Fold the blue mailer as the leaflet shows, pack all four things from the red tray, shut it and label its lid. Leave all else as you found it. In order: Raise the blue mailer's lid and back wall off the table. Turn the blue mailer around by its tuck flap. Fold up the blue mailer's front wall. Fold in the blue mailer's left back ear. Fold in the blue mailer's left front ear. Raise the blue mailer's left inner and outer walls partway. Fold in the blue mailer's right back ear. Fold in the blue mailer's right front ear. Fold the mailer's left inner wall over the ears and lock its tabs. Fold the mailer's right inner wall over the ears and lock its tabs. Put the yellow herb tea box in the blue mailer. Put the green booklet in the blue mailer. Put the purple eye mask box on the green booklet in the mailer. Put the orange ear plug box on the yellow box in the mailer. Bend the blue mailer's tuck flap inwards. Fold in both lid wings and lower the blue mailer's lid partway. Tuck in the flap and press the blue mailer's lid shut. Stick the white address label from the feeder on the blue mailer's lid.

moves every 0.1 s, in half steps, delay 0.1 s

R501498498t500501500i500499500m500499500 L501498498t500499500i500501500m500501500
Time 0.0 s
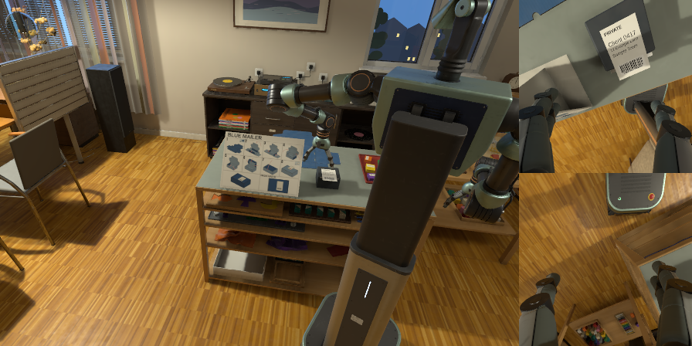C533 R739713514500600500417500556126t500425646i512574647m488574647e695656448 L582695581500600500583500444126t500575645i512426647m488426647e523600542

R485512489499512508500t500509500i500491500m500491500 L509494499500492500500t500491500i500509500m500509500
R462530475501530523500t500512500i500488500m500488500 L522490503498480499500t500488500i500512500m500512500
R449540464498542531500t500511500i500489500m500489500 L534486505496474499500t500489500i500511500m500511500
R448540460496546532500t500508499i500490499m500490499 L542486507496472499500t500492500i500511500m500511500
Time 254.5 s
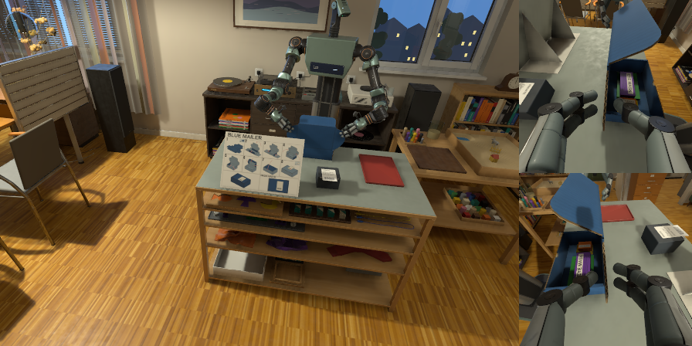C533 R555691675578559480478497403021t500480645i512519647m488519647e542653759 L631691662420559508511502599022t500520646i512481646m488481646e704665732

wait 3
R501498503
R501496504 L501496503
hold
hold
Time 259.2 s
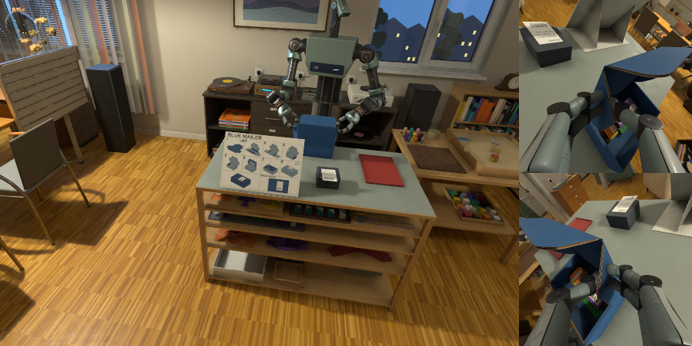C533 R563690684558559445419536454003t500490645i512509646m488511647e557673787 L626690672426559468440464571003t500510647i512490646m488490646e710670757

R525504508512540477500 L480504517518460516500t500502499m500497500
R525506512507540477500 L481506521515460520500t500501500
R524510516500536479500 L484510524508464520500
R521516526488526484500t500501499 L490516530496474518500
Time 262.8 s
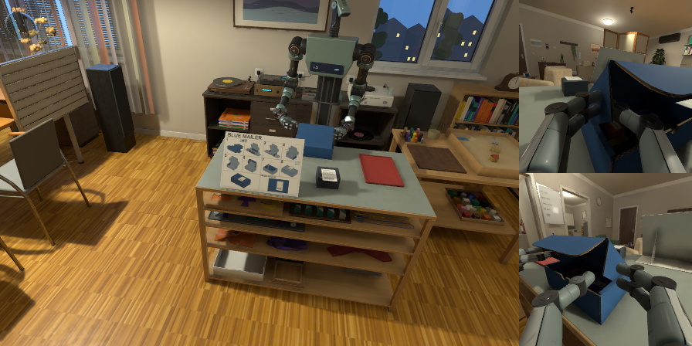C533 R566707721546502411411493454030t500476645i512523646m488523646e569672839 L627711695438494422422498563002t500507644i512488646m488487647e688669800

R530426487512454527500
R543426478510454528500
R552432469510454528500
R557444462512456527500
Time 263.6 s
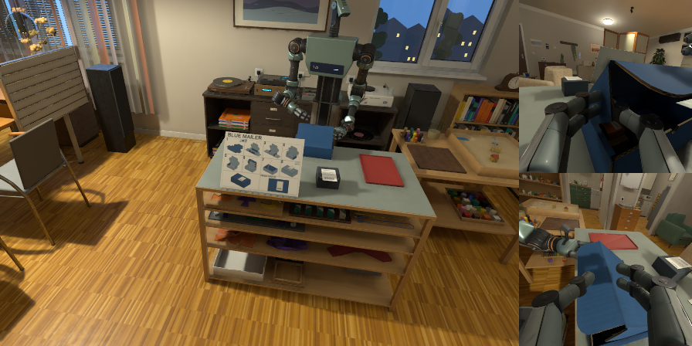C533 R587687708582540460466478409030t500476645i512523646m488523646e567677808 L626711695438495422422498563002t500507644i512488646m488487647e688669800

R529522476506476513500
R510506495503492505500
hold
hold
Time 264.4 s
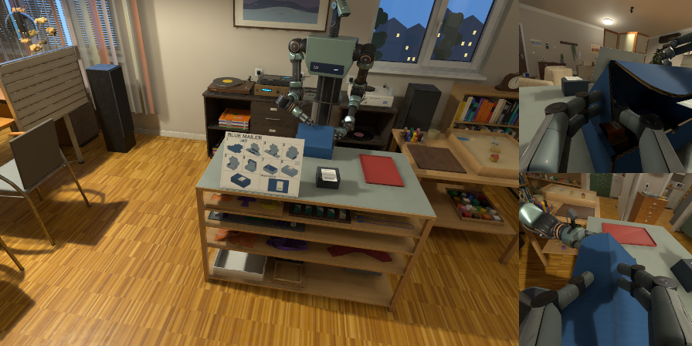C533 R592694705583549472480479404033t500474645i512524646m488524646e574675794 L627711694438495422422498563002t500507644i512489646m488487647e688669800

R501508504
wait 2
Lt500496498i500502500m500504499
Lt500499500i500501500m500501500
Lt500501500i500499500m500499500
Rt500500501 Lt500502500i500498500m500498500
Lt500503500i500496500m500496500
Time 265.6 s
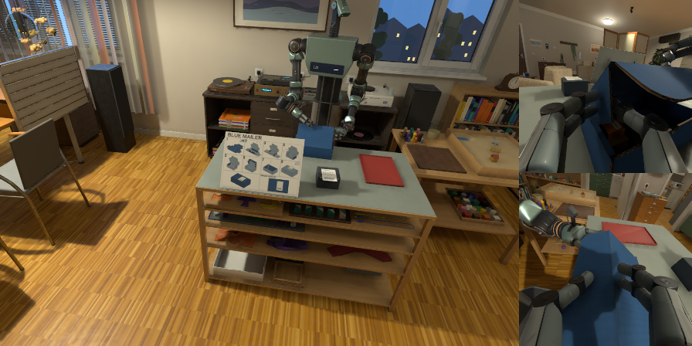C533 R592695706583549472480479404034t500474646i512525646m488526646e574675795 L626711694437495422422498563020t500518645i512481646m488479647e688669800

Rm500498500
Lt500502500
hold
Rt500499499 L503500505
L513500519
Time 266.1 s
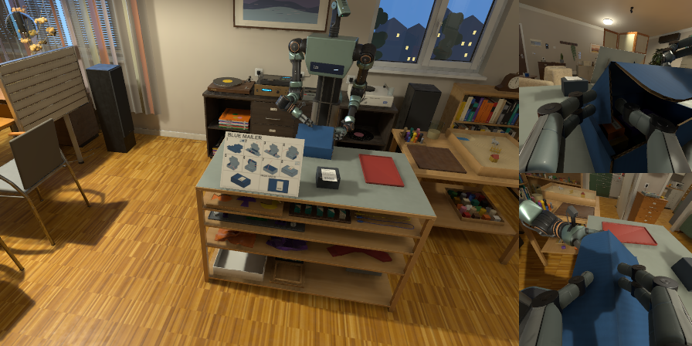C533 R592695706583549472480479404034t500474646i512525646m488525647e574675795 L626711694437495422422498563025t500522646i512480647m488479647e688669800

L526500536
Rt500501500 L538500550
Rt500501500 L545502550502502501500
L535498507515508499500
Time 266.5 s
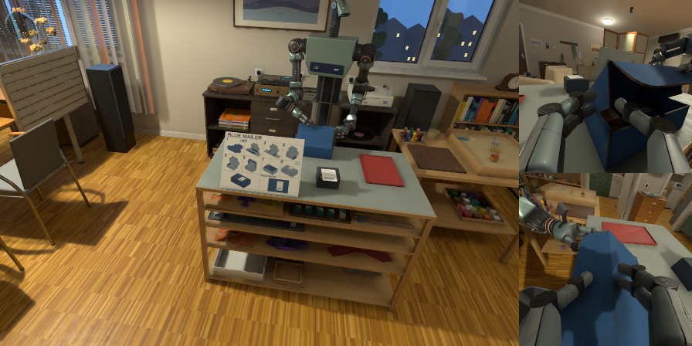C533 R592695706583549472480479404034t500474645i512525646m488525647e574675795 L633712702437495422422498563025t500522646i512480647m488479647e692666804

Rm500498500 L522492459530514497500
L513490441535514497500
L507490446531510495500
L502490454527508496500
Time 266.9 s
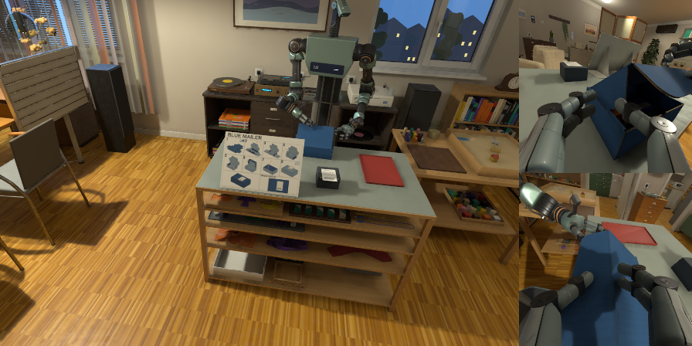C533 R592695706583549472480479404034t500474645i512525646m488525647e574675795 L637711695430512429428486568025t500522646i512480647m488479647e704664801

Rm500498500 L498490460524508497500
L496490461524510497500
L493490462524510497500
L491490463524508497500
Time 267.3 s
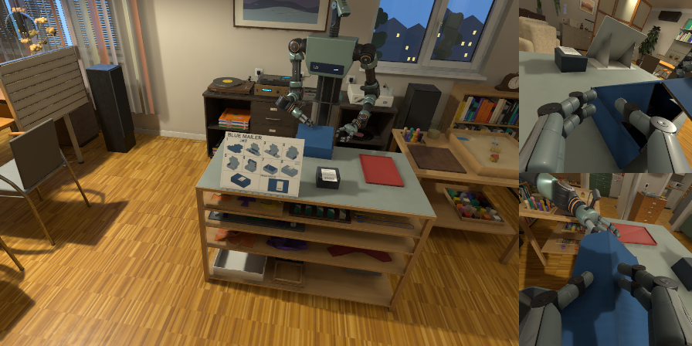C533 R592695706583549472480479404034t500474645i512525646m488525647e574675795 L637709686426525438433476570025t500522646i512480647m488479647e711666791

L489490463526508498500
L483490456530512497500
L469488446537516495500
L458486436546518494500
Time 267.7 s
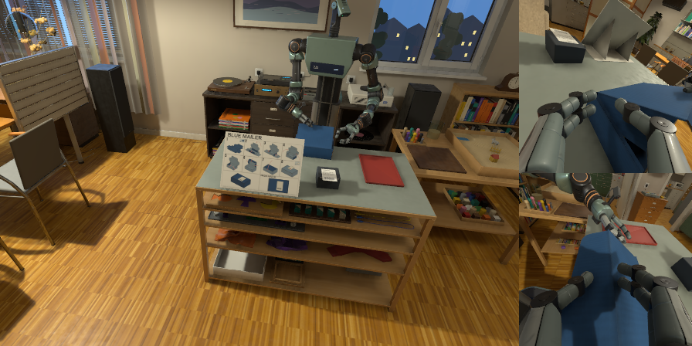C533 R592695706583549472480479404034t500474645i512525646m488525647e574675795 L633708677422538451438462569025t500522646i512480647m488479647e713668778

Rm500498499 L448488439551518493500
R499500502 L437490448551518491500
L424494463549520493500
L416498475549520493500
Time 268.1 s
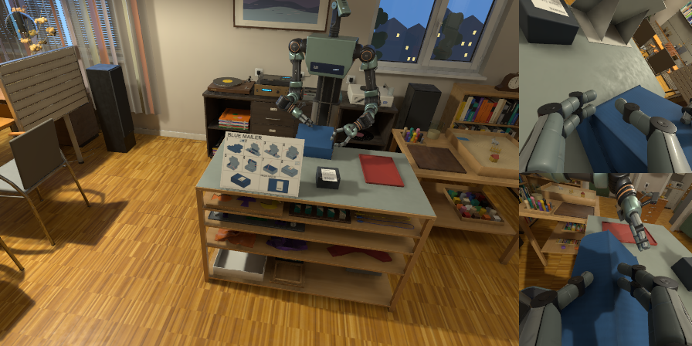C533 R592695706583549472480479404034t500474645i512525646m488524646e574675795 L621706664419555479444441559025t500522646i512480647m488479647e701673753

L407502489549520493500
Rm500499500 L401508499546518494500
L403514513542518495500
L418514520533514494500
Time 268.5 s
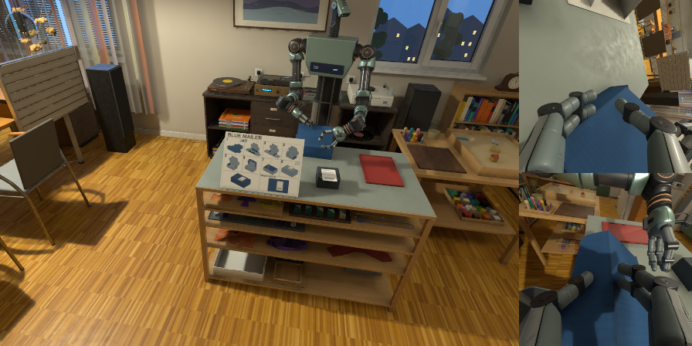C533 R592695706583549472480479404034t500474645i512525646m488524646e574675795 L600708662421560512449425543025t500522646i512480647m488479647e677670733

L458506514516508497500
Rt500500501 L489500507
Rm500499500 L503498503500500500500
hold
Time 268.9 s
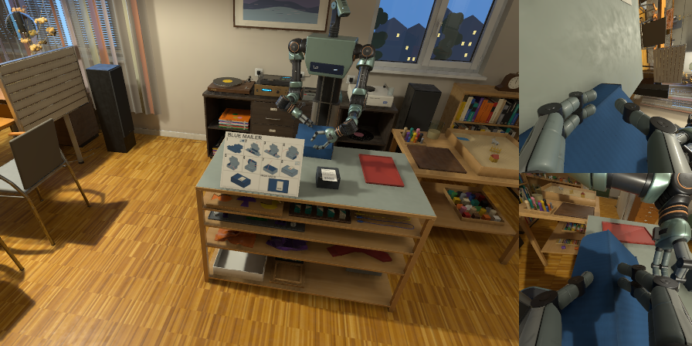C533 R592695706583549472480479404034t500474646i512525646m488525647e574675795 L592710665423560523450421537025t500522646i512480647m488479647e666665725

Rm500499500
Rt500500499
hold
L501504509
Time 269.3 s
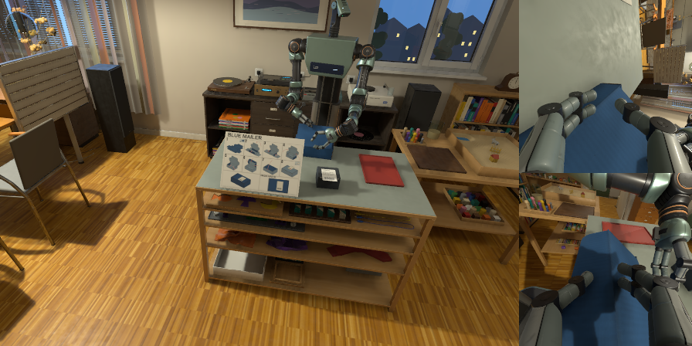C533 R592695706583549472480479404034t500474646i512525646m488525647e574676795 L592710665423560523450421536025t500522646i512480647m488479647e666665725

L503512516
L502514520
L503512518
L503506511
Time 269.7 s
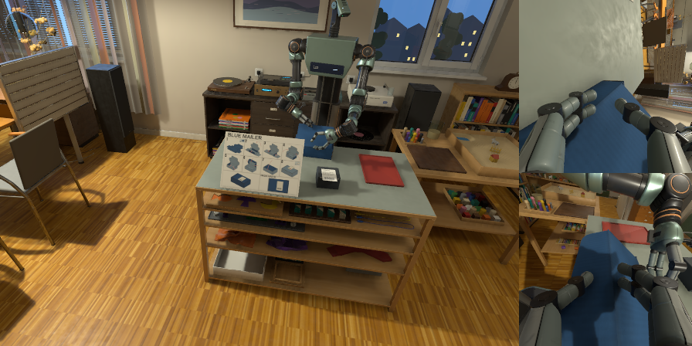C533 R592695706583549472480479404034t500474645i512525646m488525647e574676795 L593713668423560523450421536025t500522646i512480647m488479647e666666728

hold
hold
R501502498498500499500
R499508497496500501500
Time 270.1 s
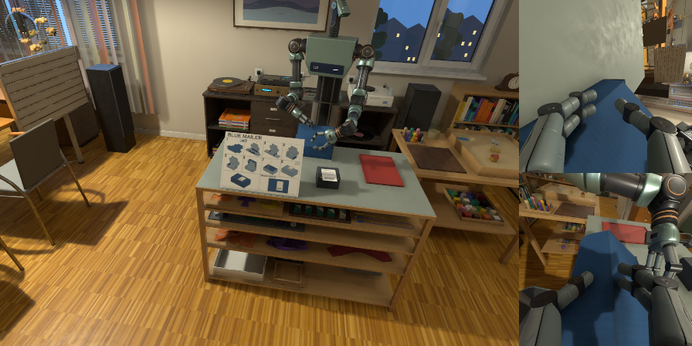C533 R592695706583549472480479404034t500474645i512525646m488525647e574675795 L593713668423560523450421536025t500522646i512480647m488479647e667667729

R499510497484500503500
R500512500473500506500
R499514502466500508500t500501500
R499516502463502509500
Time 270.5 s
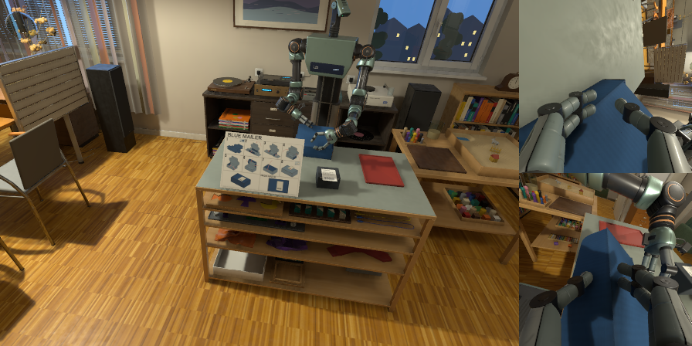C533 R592698705582546466481465408035t500473645i512525646m488525647e574676798 L593713668423560523450421536025t500522646i512480647m488479647e667667729

R500518500463502509500
R501520498463500509500t500502501m500501500
R499522496463500509500
R497522495466500508500 Lm500501500
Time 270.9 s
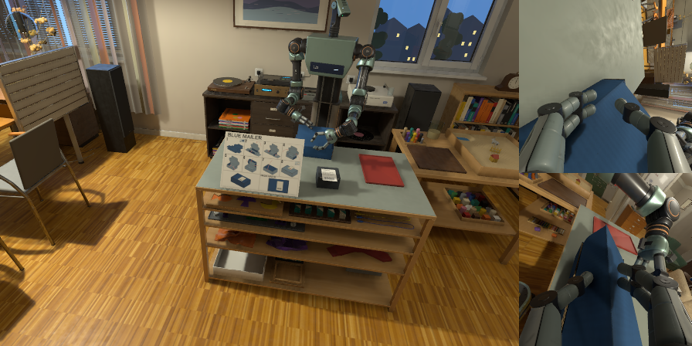C533 R592701704579540454484441421034t500474646i512525646m488525647e576677804 L593713668423560523450421537025t500522646i512480647m488479647e667667729

R499514496480500504500t500501500
hold
R499502497497502501500
hold
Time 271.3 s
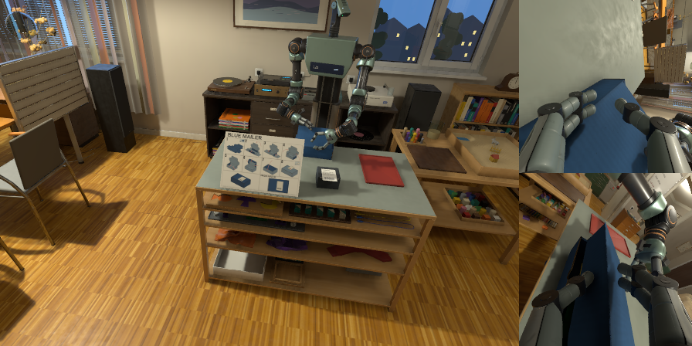C533 R591704704578537449485432428033t500475646i512525646m488525647e576677807 L593713668423560523450422537025t500522646i512480647m488479647e666667728

Lm500501499
R501502498
R502510501495498503500t500499500
R504520506491498501500
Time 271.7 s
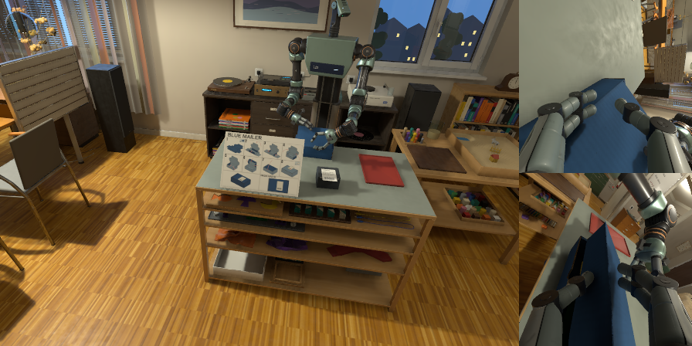C533 R592704704578537449485432428033t500475646i512525646m488525647e576677807 L593713668423560523450422537025t500522646i512480647m488480646e666667728

R503524509
R505522512m500499500 Lm500499501
R503518509504500501500
R502516507511500499500
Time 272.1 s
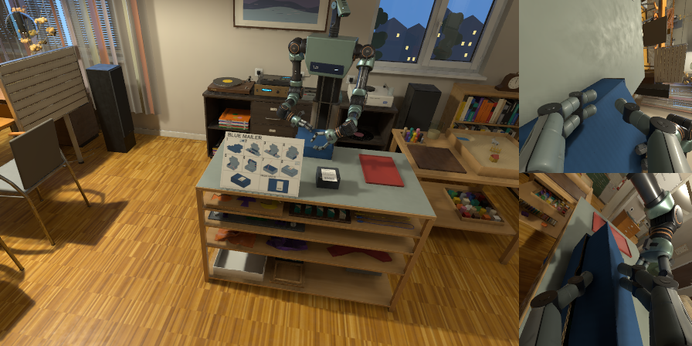C533 R592709706578535449486430430036t500473646i512525646m488527647e576677809 L593713668423560523450422537025t500522646i512480647m488480646e667667728

R503516505516500497500m500496499
R503516505520500496500t500502499 Lm500499501
R508508502529500495500t500503499m500495499
R511500499540500492500t500501499 Lm500498501
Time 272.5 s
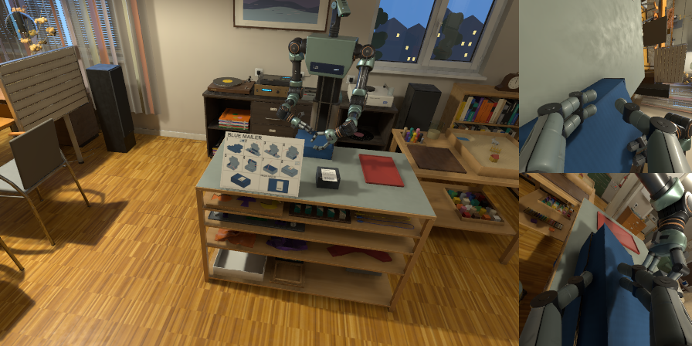C533 R593712707579540454484440421035t500473645i512525646m488527646e576677808 L593713668423560523450422537025t500522646i512480647m488480646e667667728

R509498499543500491500m500495500
R504500501542498493500
R501504503542498493500t500500501 Lm500497501
R501506503540500492500
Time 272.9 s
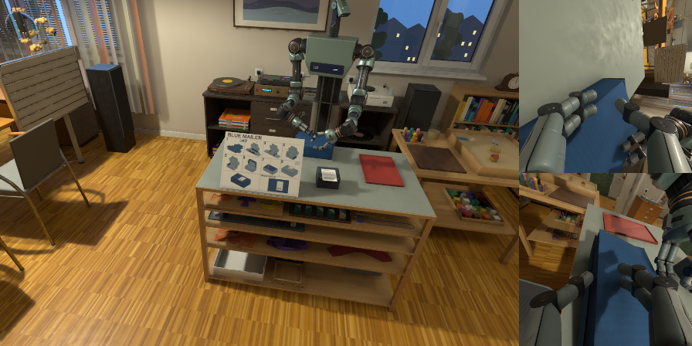C533 R594713707582548470482472406034t500474645i512525646m488526647e575676799 L593713668423560523450421536025t500522646i512480647m488480647e667667729

R501508503539500492500m500495499
R499510502536500493500 Lm500496500
R498512499529500495500
R500512500522500497500
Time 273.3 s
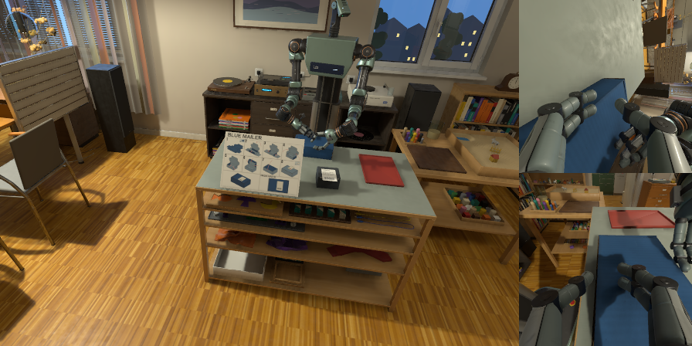C533 R594715707585550481481496402033t500474646i512525646m488524647e573675793 L593713668423560523450421536025t500522646i512480647m488480646e667667729

R499506502511500497500 Lm500496501
R501502503504500499500
hold
Rm500498499
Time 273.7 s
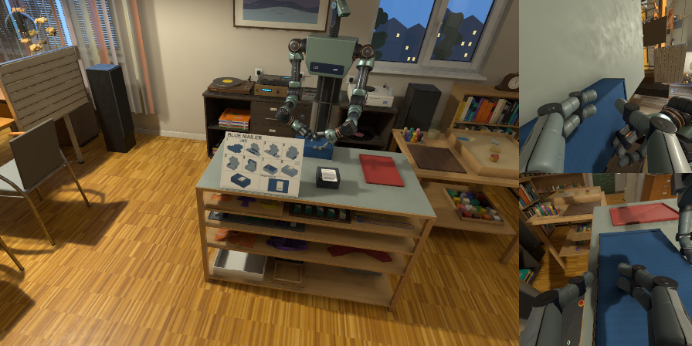C533 R594716707585550485481503402033t500474646i512525646m488523646e571674790 L593713668423560523450421536025t500522646i512480647m488479646e667667729

Rm500499500
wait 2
R501490504m500499500 L498490493t500499500m500499501
R501476503 L496478486
R500452500m500501500 L496452486
R499442502m500502500 L506440489497500497500m500502500
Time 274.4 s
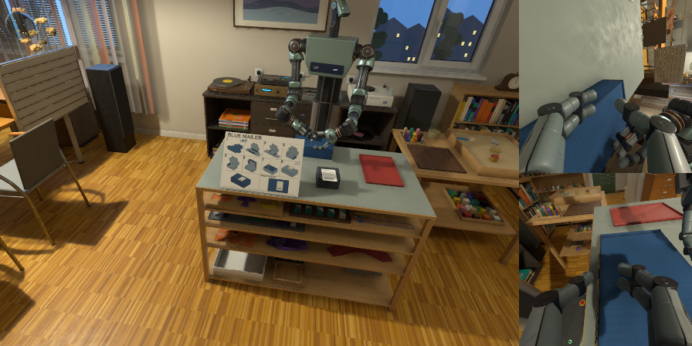C533 R594713707585550485481504402033t500474646i512525646m488523646e572675790 L592711667423560523450421536025t500521646i512480647m488478647e666666727

R497452503 L539476477492500480500
R494474506 L576524462486498464500
R490484505 L595542449483496456500
R491486503 L599540448483496456500
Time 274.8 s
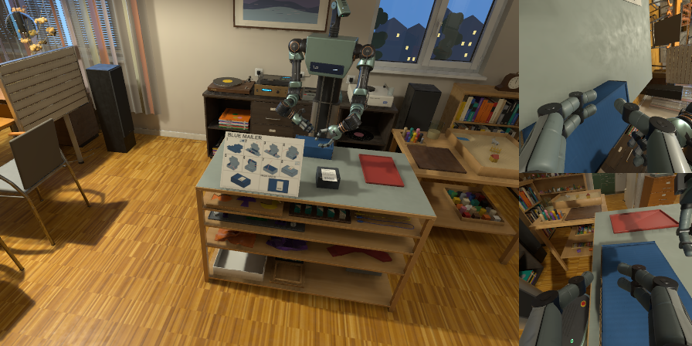C533 R593704708585550485481504402033t500474646i512525646m488525646e572675791 L603709660435574517436435541024t500521646i512480647m488480647e670665724

R490486505 L605530448483496455500
R491486508 L607522451485496455500
R491486508 L608514453485496457500
R489486507 L612508454485496457500
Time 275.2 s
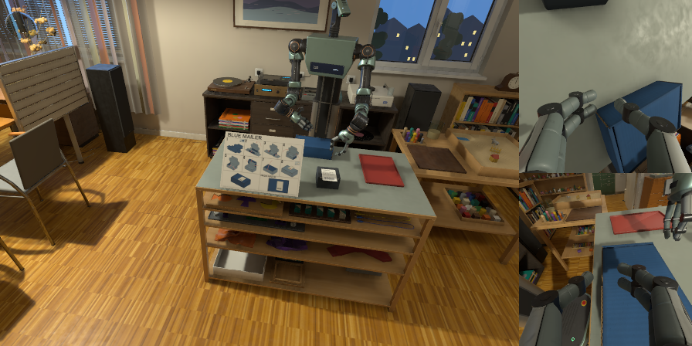C533 R591702708585550485481504402034t500474646i512525646m488525646e570675791 L624716649459591507420460545024t500521646i512480647m488480647e673663721

R490488505 L611498456486494458500
R490486505 L612490459489494456500
R490486505 L609484462488494458500
R489486507 L611478463488492458500
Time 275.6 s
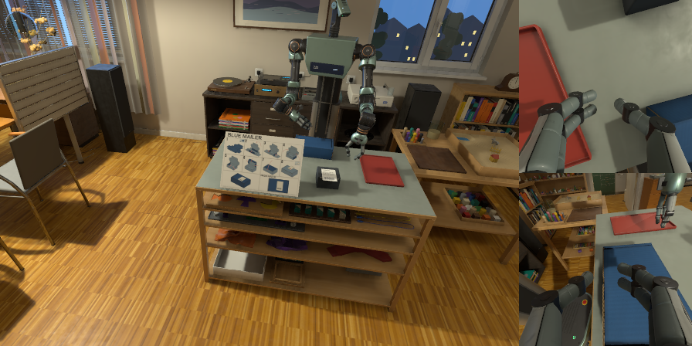C533 R589699709585550485481504402034t500474646i512525646m488525646e569675792 L649716639489599497411491544024t500521646i512480647m488480647e678661717

R491486508 L610470466488492458500
R491486508 L611462469488492458500
R489486507 L610456473490490459500
R490486505 L609452475490490459500
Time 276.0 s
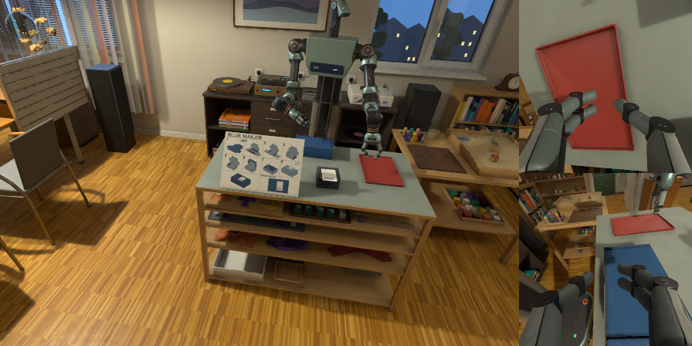C533 R587696710585550485481504402034t500474646i512525646m488525646e567675792 L674711631520597489410522538024t500521646i512480647m488480647e682659714

R490488505 L605444480490490459500
R489486507 L602438483490488459500
R489486507 L599432486492486460500
R489486507 L597428492492486460500
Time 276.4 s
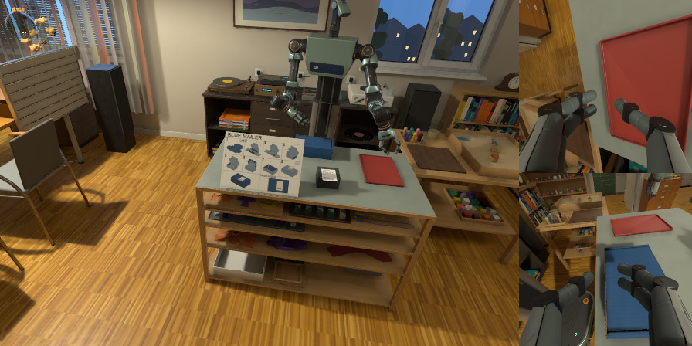C533 R584694711585550485481504402034t500474646i512525646m488525646e564675793 L698699625549586486419550528024t500521646i512480647m488480647e687656711

R489486507 L594424495492488460500
R489486507 L591420498492488460500
R490486505 L585414503492486460500
R492486506 L582410508492484460500
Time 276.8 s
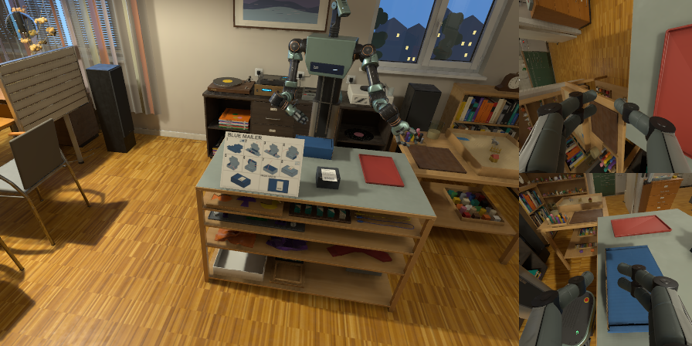C533 R582691712585550485481504402034t500474646i512525646m488525646e562675794 L719682624573567488435574518024t500521646i512480647m488480647e691653709

R489486507 L576406512492482460500
R489486507 L573402515492482460500
R489486507 L567396520492482460500
R489486507 L560396524492482460500
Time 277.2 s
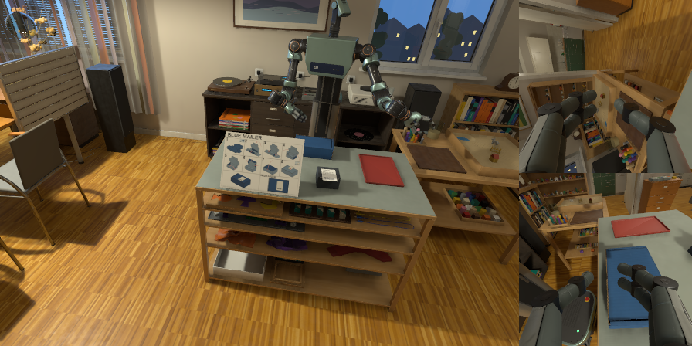C533 R580688713585550485481504402034t500474646i512525646m488525646e560675794 L737662626591542495458591506024t500521646i512480647m488480647e695649707

R489486507 L554394528492480460500
R490488505 L547398530493480462500
R494492504 L527434521495488475500
L508478509
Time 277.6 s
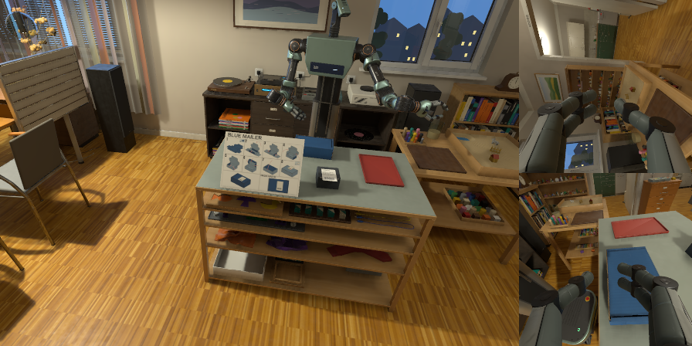C533 R578686714585550485481504402034t500474646i512525646m488525646e557675794 L749639631599514507486599497024t500521646i512480647m488480647e700645705

R499498504
hold
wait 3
L498498506
hold
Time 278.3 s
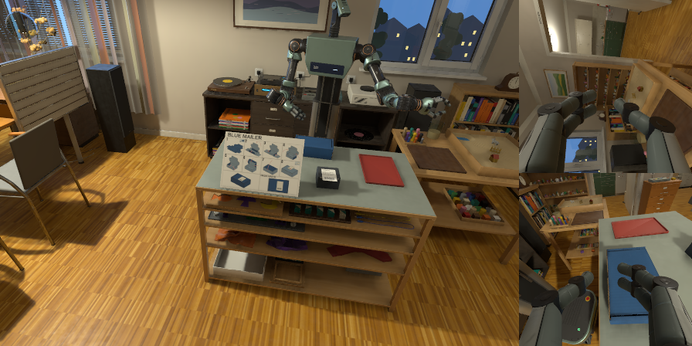C533 R578686714585550485481504402034t500474646i512525646m488525646e557675795 L750636632599511508490599496024t500521646i512480647m488480647e701645705

L499498504
hold
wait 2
B501496500
B502491501
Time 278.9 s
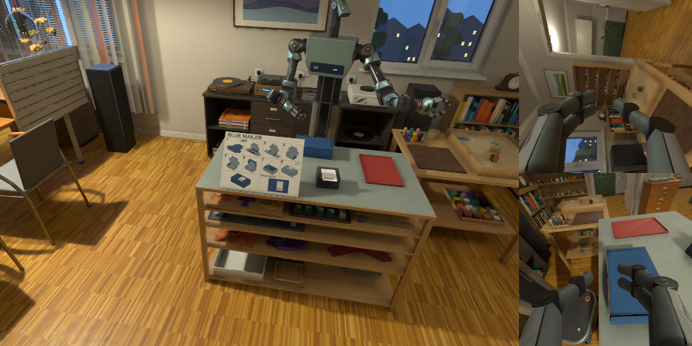C533 R578686714585550485481504402034t500474646i512525646m488525646e556675795 L750637632599511508490599496024t500521646i512480647m488480647e700645705

B502485502
B503480502
B504475501
B505472502
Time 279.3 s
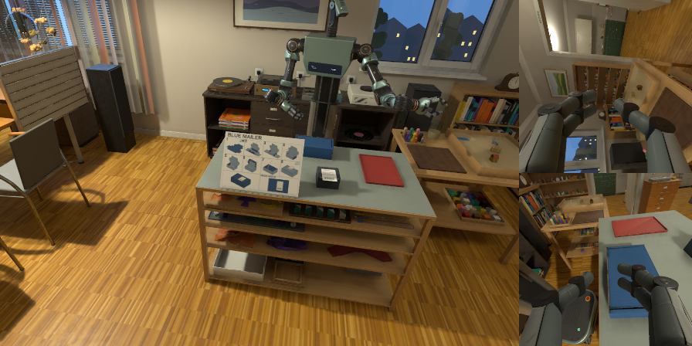C533 R573686715585550486481504402034t500474646i512525646m488525646e551675796 L746637634599511509489599496024t500521646i512480647m488480647e695645707

B506467503
B507463503
B508459503
B509454504
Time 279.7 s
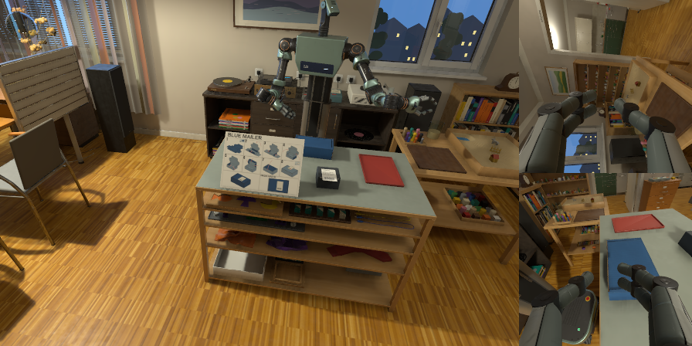C533 R560686717585550486482504402034t500474646i512525646m488525646e537675798 L733637637599511510490599496024t500521646i512480647m488480647e682645710

B509452504
B509448504
B510443504
B511440505
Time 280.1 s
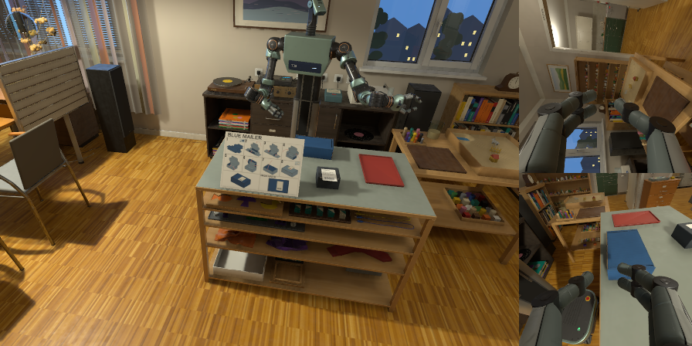C533 R540686721586550487483504402034t500474646i512525646m488525646e517675801 L714637643599511511490599496024t500521646i512480647m488480647e662645715

B512439505
B512435505
B512434506
B513431506
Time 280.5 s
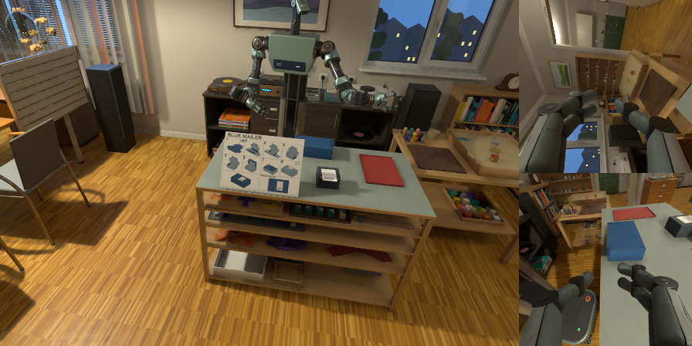C533 R511686725586550489485504401034t500474646i512525646m488525646e482675806 L686637650599511512490599496024t500521646i512480647m488480647e630645723

B513430506
B513429505
B513427506
B514426506
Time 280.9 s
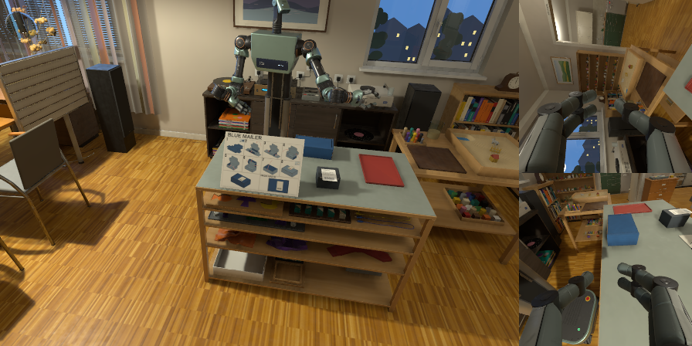C533 R481686730586550490486504401034t500474646i512525646m488525646e452675810 L658637658598511514490599496024t500521646i512480647m488480647e601645729

B514425506
B514426506
B514425506
B513427506
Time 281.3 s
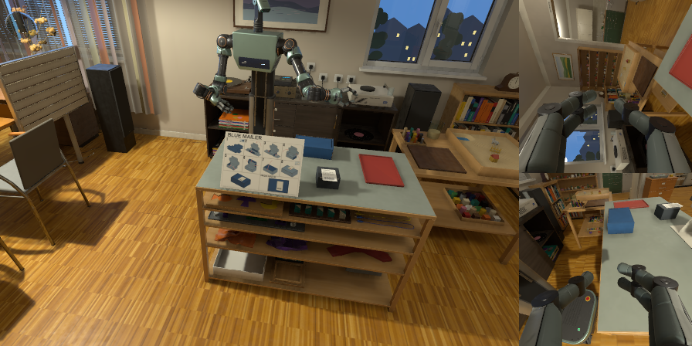C533 R455686733586550491488504401034t500474646i512525646m488525646e427675812 L633637664598511516490599496024t500521646i512480647m488480647e578645733

B513427506
B513428506
B513431506
B513431506
